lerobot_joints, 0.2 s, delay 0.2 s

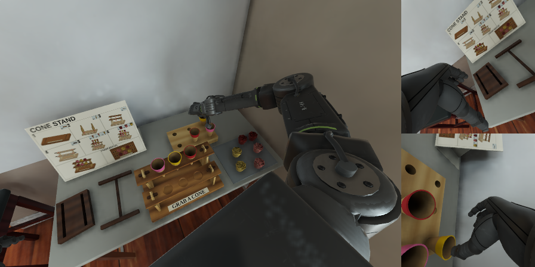R joints 74 56 -109 82 27 -22 27, 608 -363 190, 33 -42 -85, 78 62 0, 45, tips 13 0 104, 13 79 105, 5 36 62, -9 34 55, -18 32 50. L joints -32 56 19 134 40 -65 30, 376 349 262, 0 0 -100, -100 0 0, 81, tips 13 10 103, 18 -89 104, 3 -89 105, -11 -90 102, -24 -88 86. Torso joints 930. Base. Head -34 52. Camera 115 -43 774, 51 -35 -78, -57 -82 0
{"right_j1.pos": 74.2, "right_j2.pos": 56.4, "right_j3.pos": -109.1, "right_j4.pos": 82.4, "right_j5.pos": 27.4, "right_j6.pos": -22.4, "right_j7.pos": 27.1, "right_grip.pos": 56, "right_thumb_x.pos": 12.6, "right_thumb_y.pos": -0.3, "right_thumb_z.pos": 104.0, "right_index_x.pos": 12.6, "right_index_y.pos": 78.8, "right_index_z.pos": 105.3, "right_middle_x.pos": 5.4, "right_middle_y.pos": 36.4, "right_middle_z.pos": 62.4, "right_ring_x.pos": -8.5, "right_ring_y.pos": 33.5, "right_ring_z.pos": 55.0, "right_little_x.pos": -18.3, "right_little_y.pos": 32.5, "right_little_z.pos": 49.6, "left_j1.pos": -32.0, "left_j2.pos": 56.1, "left_j3.pos": 18.8, "left_j4.pos": 133.9, "left_j5.pos": 40.2, "left_j6.pos": -64.5, "left_j7.pos": 29.6, "left_grip.pos": 100, "left_thumb_x.pos": 12.6, "left_thumb_y.pos": 10.3, "left_thumb_z.pos": 103.3, "left_index_x.pos": 17.7, "left_index_y.pos": -89.0, "left_index_z.pos": 104.3, "left_middle_x.pos": 3.4, "left_middle_y.pos": -89.5, "left_middle_z.pos": 105.3, "left_ring_x.pos": -10.6, "left_ring_y.pos": -90.1, "left_ring_z.pos": 102.1, "left_little_x.pos": -23.7, "left_little_y.pos": -87.8, "left_little_z.pos": 85.8, "t1.pos": 930.4, "forward.pos": 0.0, "left.pos": 0.0, "turn_left.pos": 0.0, "pan.pos": -34.5, "tilt.pos": 51.5}

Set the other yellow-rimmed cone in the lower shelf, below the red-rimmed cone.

{"right_j1.pos": 68.7, "right_j2.pos": 48.9, "right_j3.pos": -109.4, "right_j4.pos": 60.4, "right_j5.pos": 25.3, "right_j6.pos": -11.5, "right_j7.pos": 29.5, "right_grip.pos": 56, "right_thumb_x.pos": 12.5, "right_thumb_y.pos": -0.2, "right_thumb_z.pos": 104.0, "right_index_x.pos": 12.7, "right_index_y.pos": 78.1, "right_index_z.pos": 105.2, "right_middle_x.pos": 5.4, "right_middle_y.pos": 36.4, "right_middle_z.pos": 61.9, "right_ring_x.pos": -8.6, "right_ring_y.pos": 34.1, "right_ring_z.pos": 54.6, "right_little_x.pos": -18.1, "right_little_y.pos": 32.5, "right_little_z.pos": 49.6, "left_j1.pos": -32.1, "left_j2.pos": 56.0, "left_j3.pos": 18.7, "left_j4.pos": 133.7, "left_j5.pos": 40.0, "left_j6.pos": -64.3, "left_j7.pos": 29.5, "left_grip.pos": 100, "left_thumb_x.pos": 12.6, "left_thumb_y.pos": 10.3, "left_thumb_z.pos": 103.3, "left_index_x.pos": 17.8, "left_index_y.pos": -89.0, "left_index_z.pos": 104.3, "left_middle_x.pos": 3.4, "left_middle_y.pos": -89.5, "left_middle_z.pos": 105.3, "left_ring_x.pos": -10.6, "left_ring_y.pos": -90.1, "left_ring_z.pos": 102.1, "left_little_x.pos": -23.7, "left_little_y.pos": -87.8, "left_little_z.pos": 85.8, "t1.pos": 931.9, "forward.pos": 0.0, "left.pos": 0.1, "turn_left.pos": 0.0, "pan.pos": -34.3, "tilt.pos": 51.6}
